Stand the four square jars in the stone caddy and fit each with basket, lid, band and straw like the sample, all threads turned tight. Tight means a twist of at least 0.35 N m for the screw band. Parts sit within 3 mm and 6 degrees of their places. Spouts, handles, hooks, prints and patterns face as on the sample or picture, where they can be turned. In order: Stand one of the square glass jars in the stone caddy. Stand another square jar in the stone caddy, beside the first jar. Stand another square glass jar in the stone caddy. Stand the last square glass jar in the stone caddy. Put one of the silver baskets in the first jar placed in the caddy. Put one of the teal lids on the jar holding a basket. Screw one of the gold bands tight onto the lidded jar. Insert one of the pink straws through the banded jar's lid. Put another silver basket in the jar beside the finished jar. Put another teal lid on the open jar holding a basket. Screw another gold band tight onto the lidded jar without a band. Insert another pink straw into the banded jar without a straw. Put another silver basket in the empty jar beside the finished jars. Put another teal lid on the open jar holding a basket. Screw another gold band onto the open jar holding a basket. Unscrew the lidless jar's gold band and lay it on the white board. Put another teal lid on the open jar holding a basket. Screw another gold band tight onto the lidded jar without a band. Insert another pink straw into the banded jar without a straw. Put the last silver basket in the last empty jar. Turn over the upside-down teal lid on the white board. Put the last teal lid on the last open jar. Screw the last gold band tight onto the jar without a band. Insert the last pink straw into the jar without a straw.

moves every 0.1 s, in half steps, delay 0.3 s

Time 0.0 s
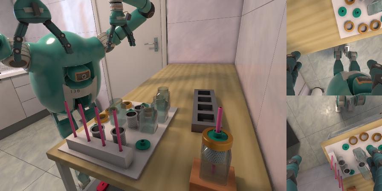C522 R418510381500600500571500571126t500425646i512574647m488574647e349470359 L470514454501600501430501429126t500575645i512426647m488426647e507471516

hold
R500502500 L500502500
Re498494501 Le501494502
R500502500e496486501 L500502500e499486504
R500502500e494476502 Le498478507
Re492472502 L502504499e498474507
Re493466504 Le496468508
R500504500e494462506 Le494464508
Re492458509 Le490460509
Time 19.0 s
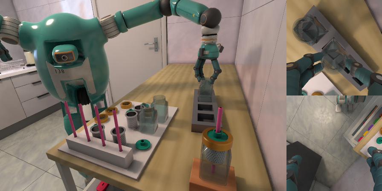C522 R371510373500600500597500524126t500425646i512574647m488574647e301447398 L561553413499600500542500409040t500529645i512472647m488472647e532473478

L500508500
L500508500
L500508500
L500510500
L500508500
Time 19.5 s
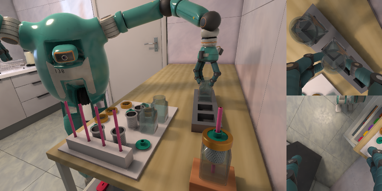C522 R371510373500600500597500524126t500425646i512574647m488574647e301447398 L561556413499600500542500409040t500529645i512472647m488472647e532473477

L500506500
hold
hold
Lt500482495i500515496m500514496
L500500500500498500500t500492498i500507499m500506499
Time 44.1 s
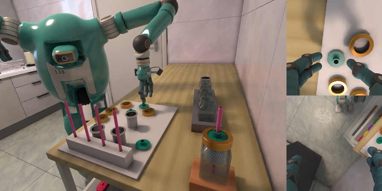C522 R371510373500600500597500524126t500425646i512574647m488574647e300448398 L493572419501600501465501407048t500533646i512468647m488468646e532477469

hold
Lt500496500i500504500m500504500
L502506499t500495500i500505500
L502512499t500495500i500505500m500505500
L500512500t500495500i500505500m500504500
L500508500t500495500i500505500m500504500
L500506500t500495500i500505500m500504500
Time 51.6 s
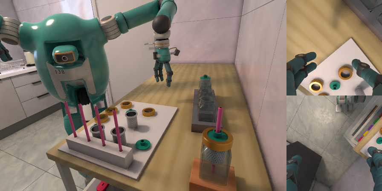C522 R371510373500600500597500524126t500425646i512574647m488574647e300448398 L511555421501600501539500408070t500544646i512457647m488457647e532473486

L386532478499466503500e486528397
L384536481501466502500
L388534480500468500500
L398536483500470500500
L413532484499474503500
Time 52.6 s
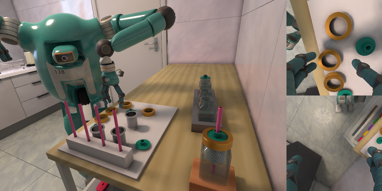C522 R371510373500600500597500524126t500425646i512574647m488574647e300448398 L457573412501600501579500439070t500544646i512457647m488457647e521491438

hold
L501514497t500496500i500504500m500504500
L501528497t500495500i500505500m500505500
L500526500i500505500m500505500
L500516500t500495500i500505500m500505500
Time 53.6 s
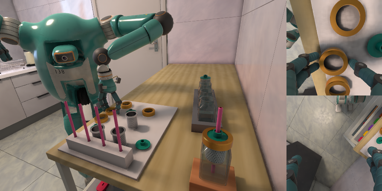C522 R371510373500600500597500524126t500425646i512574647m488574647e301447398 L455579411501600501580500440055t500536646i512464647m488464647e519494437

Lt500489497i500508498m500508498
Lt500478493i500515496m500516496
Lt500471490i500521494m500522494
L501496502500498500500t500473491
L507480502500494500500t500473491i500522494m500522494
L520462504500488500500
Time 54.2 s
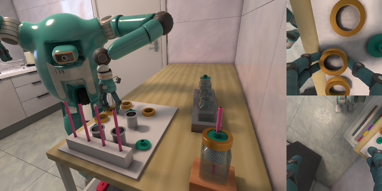C522 R371510373500600500597500524126t500425646i512574647m488574647e300447398 L455579411501600501580500440048t500532645i512467646m488467646e520494437

L549450507500470500500
L576446515500450500500
L599450518500438500500e546446603
L610458521500432500500e538446612
L612462520500430500500
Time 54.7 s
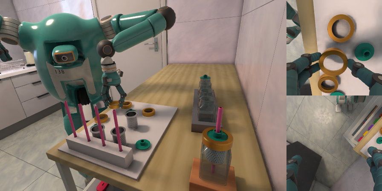C522 R371510373500600500597500524126t500425646i512574647m488574647e300447398 L465569413501600500591499459048t500532645i512468646m488467646e526487448

L614466522500430500500
L616468521500430500500
L616472521500430500500
L616472521502430499500
L618472520502430499500
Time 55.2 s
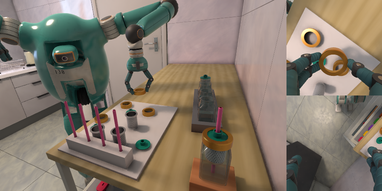C522 R371510373500600500597500524126t500425646i512574647m488574647e300448398 L495559419500600500597500523048t500532645i512468646m488467646e533475478

L616474521500432500500
L617474523499432498500
L617474523499430498500
L617476523502430499500
L618480520502430499500
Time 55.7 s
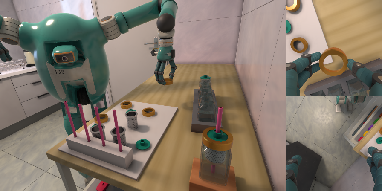C522 R371510373500600500597500524126t500425646i512574647m488574647e300448398 L526551425499600500563500578048t500532645i512468646m488467646e531469495

L616482519499432498500
L605488520499440498500
L590494517499450498500
L567506512502464499500
L544514507502480499500
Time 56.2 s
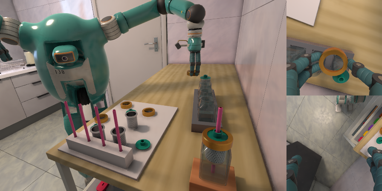C522 R371510373500600500597500524126t500425646i512574647m488574647e300448398 L557546430499600500505500600048t500532645i512468646m488467646e530469497

L522512503499492498500
L507504502499498498500
hold
hold
hold
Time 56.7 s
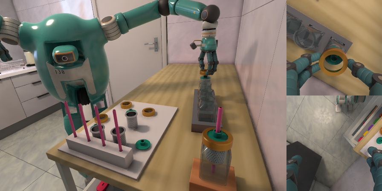C522 R371510373500600500597500524126t500425646i512574647m488574647e300448398 L568548432499600500486500599048t500532645i512468646m488467646e531471494

L497504499
L496510501
L496512501
L498510501
L500510500
L500510500
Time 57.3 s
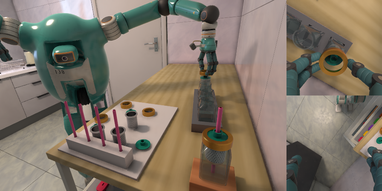C522 R371510373500600500597500524126t500425646i512574647m488574647e300448398 L567549432499600500486500599048t500532645i512468646m488467646e531471494

L500510500
L500510500
L500510500
L500510500
L500510500
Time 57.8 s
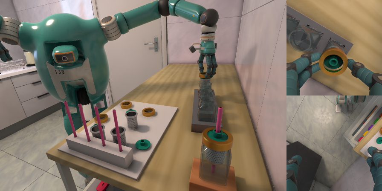C522 R371510373500600500597500524126t500425646i512574647m488574647e300448398 L567552432499600500486500599048t500532645i512468646m488467646e532472493

L500510500
L500510500
L500510500
L500506500
L500500500
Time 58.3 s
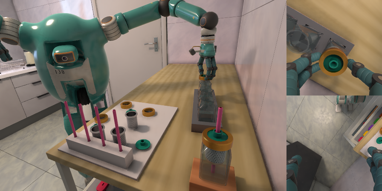C522 R371510373500600500597500524126t500425646i512574647m488574647e300448398 L567555432499600500486500599048t500532645i512468646m488467646e532472493

hold
hold
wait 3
L500500500500506500500
L500500500500530500500
L500500500500558500500
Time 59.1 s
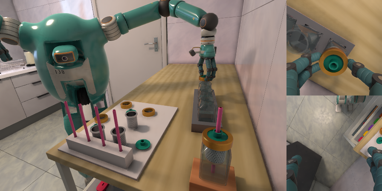C522 R371510373500600500597500524126t500425646i512574647m488574647e300448398 L567555432499600500486500599048t500532645i512468646m488468646e532472493

L500500500500584500500
L498500501500598500500
L498502501500604500500
L500502500502606499500
L500502500502608499500
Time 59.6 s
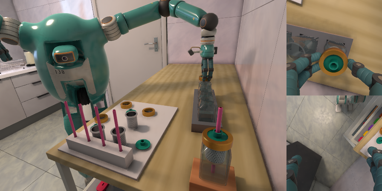C522 R371510373500600500597500524126t500425646i512574647m488574647e300448398 L567555432499600500534501594048t500532645i512468646m488468646e532472493

L500502500500608500500
L498502501500606500500
L498502501500606500500
L498502501502606499500
L498502501502608499500
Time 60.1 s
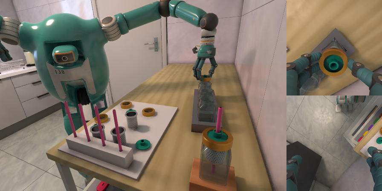C522 R371510373500600500597500524126t500425646i512574647m488574647e300448398 L567555432499600500597501523048t500532645i512468646m488468646e532472493

L498502501501608502500
L501502502501606502500
L501502502500606500500
L499502503502606499500
L499502503502608499500
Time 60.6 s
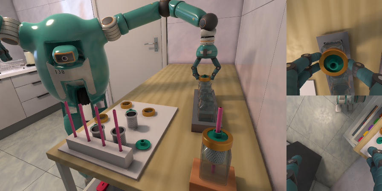C522 R371510373500600500597500524126t500425646i512574647m488574647e300448398 L567555432499600500573500432048t500532645i512468646m488468646e532473493

L498502501501608502500
L500502500501606502500
L501502502500606500500
L501502502500606500500
L501502502500606500500
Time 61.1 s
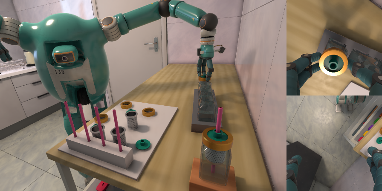C522 R371510373500600500597500524126t500425646i512574647m488574647e300448398 L567555432499600500483500401048t500532645i512468646m488468646e532473493

L500502500500606500500
L500502500500606500500
L500502500500606500500
L500502500500608500500
L500502500500608500500
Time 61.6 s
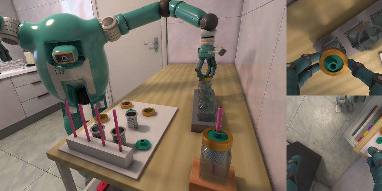C522 R371510373500600500597500524126t500425646i512574647m488574647e300448398 L567556432499600500408499460047t500532645i512468646m488468646e532473493

L500502500500604500500
L500500500500592500500
L500500500500574500500
L500502500500544500500
hold
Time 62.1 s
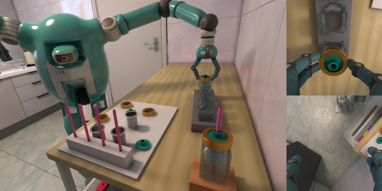C522 R371510373500600500597500524126t500425646i512574647m488574647e300448398 L567556432499600500415499553048t500532645i512468646m488468646e532473493

hold
hold
Lt500486497i500511498m500511498
L500500500500498500500t500499500i500501500m500501500
L500500500500496500500t500501500i500499500m500499500
L500500500500492500500t500502500i500498500m500498500
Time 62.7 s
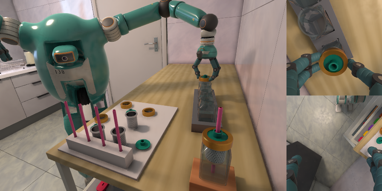C522 R371510373500600500597500524126t500425646i512574647m488574647e300448398 L567556432499600500432500573048t500532645i512468646m488468646e532473493

L500494500500468500500t500503500i500497500m500497500
L500488500500438500500t500503500i500497500m500497500
L500490500500414500500i500497500m500497500
L500496500500400500500t500502500m500499500
L500500500500394500500i500499500m500499500
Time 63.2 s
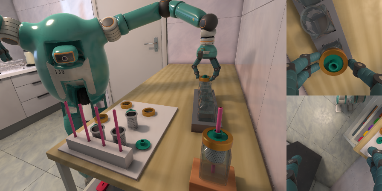C522 R371510373500600500597500524126t500425646i512574647m488574647e300448398 L567555432499600500420500561055t500536645i512464646m488464646e532473493

L502502499500392500500
L500500500500390500500t500501500
L500500500500390500500
L500500500498392501500
L500500500498392501500
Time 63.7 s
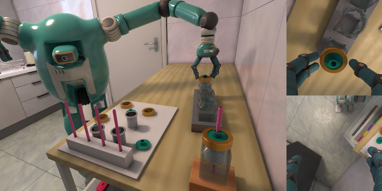C522 R371510373500600500597500524126t500425646i512574647m488574647e300448398 L567554432499600500404499471059t500538645i512463646m488462646e532473493

L500500500500392500500
L500500500500390500500
L500500500500390500500
L500500500500392500500
L500500500500392500500
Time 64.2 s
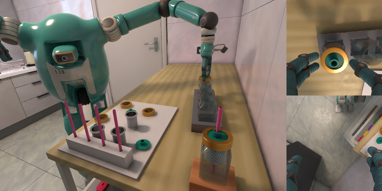C522 R371510373500600500597500524126t500425646i512574647m488574647e300448398 L567554432499600500474500404059t500539645i512463646m488462646e532473494

L500500500500390500500
L500500500500390500500
L500500500500392500500
L500500500500392500500
L500500500500392500500
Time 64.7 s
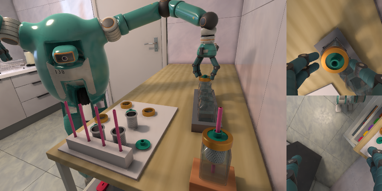C522 R371510373500600500597500524126t500425646i512574647m488574647e300448398 L567554432499600500568500427059t500539645i512463646m488462646e532473494

L500500500500392500500
L500500500498390501500
L500500500498390501500
L500500500500390500500
L500500500501392502500
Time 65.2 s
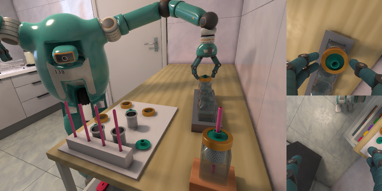C522 R371510373500600500597500524126t500425646i512574647m488574647e300448398 L567554432500600500598500518059t500539645i512463646m488462646e532473494

L500502500501394502500
L500508500500406500500
L499512498500424500500
L500510500500456500500
L500504500500484500500
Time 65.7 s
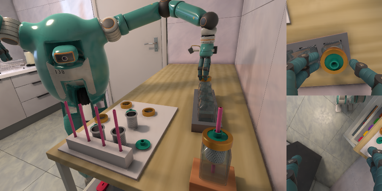C522 R371510373500600500597500524126t500425646i512574647m488574647e300448398 L567554432499600500538500592059t500539645i512463646m488462646e532473493

hold
hold
L500498500500502500500t500496500i500504500m500504500
L500500500500504500500t500495500i500505500m500505500
L500500500t500495500
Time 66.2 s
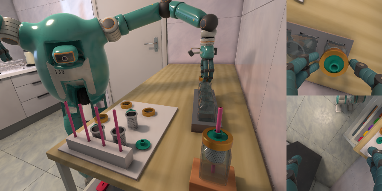C522 R371510373500600500597500524126t500425646i512574647m488574647e300448398 L567556432499600500512500599059t500539645i512463646m488462646e532474493

L500500500500508500500t500499500i500505500m500505500
L500500500500532500500t500501500i500505500m500500501
L500500500500562500500t500495500i500502500m500503500
L500500500500586500500t500483497i500509499m500510498
L500500500500602500500t500474492i500516496m500518495
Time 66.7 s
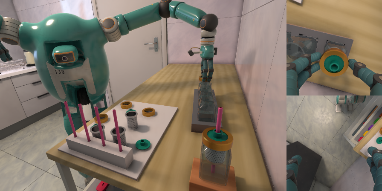C522 R371510373500600500597500524126t500425646i512574647m488574647e300448398 L567556432499600500523500597052t500536645i512468646m488466647e532474493

L500502500500610500500t500472490i500520494m500521494
L500502500500610500500t500472490i500522494m500523494
L499500498500610500500t500473491
L497500499500610500500
L498500501500612500500
